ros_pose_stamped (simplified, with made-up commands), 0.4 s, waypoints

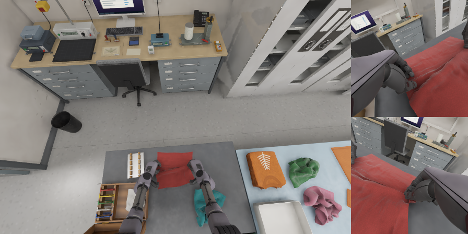R 299 -103 816, 3 31 -95, 100 8 6, 0, tips 14 46 125, 21 52 126, 5 48 123, -12 43 55, -28 40 51. L 297 114 820, 6 -30 -95, -99 10 -10, 14, tips 16 -30 125, 21 -57 126, 5 -61 125, -11 -41 63, -27 -38 56. Base. Camera 220 -2 1866, 41 -1 -91, -3 -100 0
right_pose: {position: {x: 0.2986, y: -0.1030, z: 0.8162}, orientation: {x: -0.667, y: -0.728, z: -0.126, w: 0.096}}
right_gripper: {position: 0.0000}
right_thumb: {thumb_x: 0.0144, thumb_y: 0.0458, thumb_z: 0.1246}
right_index: {index_x: 0.0208, index_y: 0.0522, index_z: 0.1262}
right_middle: {middle_x: 0.0050, middle_y: 0.0480, middle_z: 0.1235}
right_ring: {ring_x: -0.0118, ring_y: 0.0427, ring_z: 0.0554}
right_little: {little_x: -0.0277, little_y: 0.0400, little_z: 0.0506}
left_pose: {position: {x: 0.2973, y: 0.1138, z: 0.8199}, orientation: {x: 0.658, y: -0.737, z: 0.133, w: 0.077}}
left_gripper: {position: 0.0143}
left_thumb: {thumb_x: 0.0157, thumb_y: -0.0298, thumb_z: 0.1248}
left_index: {index_x: 0.0213, index_y: -0.0570, index_z: 0.1255}
left_middle: {middle_x: 0.0050, middle_y: -0.0612, middle_z: 0.1247}
left_ring: {ring_x: -0.0114, ring_y: -0.0410, ring_z: 0.0633}
left_little: {little_x: -0.0272, little_y: -0.0380, little_z: 0.0563}
base: {forward: 0.0000, left: 0.0000, turn_left: 0.000}

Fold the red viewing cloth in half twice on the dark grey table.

right_pose: {position: {x: 0.2960, y: -0.1025, z: 0.8147}, orientation: {x: -0.668, y: -0.727, z: -0.125, w: 0.096}}
right_thumb: {thumb_x: 0.0187, thumb_y: 0.0725, thumb_z: 0.1122}
right_index: {index_x: 0.0198, index_y: 0.0350, index_z: 0.1191}
right_middle: {middle_x: 0.0050, middle_y: 0.0399, middle_z: 0.1193}
right_ring: {ring_x: -0.0116, ring_y: 0.0421, ring_z: 0.0560}
right_little: {little_x: -0.0273, little_y: 0.0393, little_z: 0.0513}
left_pose: {position: {x: 0.2913, y: 0.1140, z: 0.8379}, orientation: {x: 0.658, y: -0.736, z: 0.143, w: 0.072}}
left_gripper: {position: 0.0427}
left_thumb: {thumb_x: 0.0151, thumb_y: -0.0177, thumb_z: 0.1243}
left_index: {index_x: 0.0233, index_y: -0.0760, index_z: 0.1255}
left_middle: {middle_x: 0.0050, middle_y: -0.0752, middle_z: 0.1258}
left_ring: {ring_x: -0.0115, ring_y: -0.0401, ring_z: 0.0660}
left_little: {little_x: -0.0272, little_y: -0.0371, little_z: 0.0593}
base: {forward: 0.0000, left: -0.0002, turn_left: 0.000}
